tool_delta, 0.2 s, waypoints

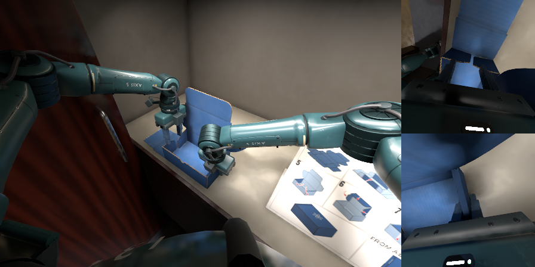R 68 482 331, 20 96 19, 77 -3 -64, 13. L -105 425 449, 0 100 -8, 59 7 81, 55. Base. Head 12 42. Camera 506, 0 67 74, 100 0 0

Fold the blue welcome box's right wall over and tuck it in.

R507500504498517501499 L503498517503500500501 B500500500
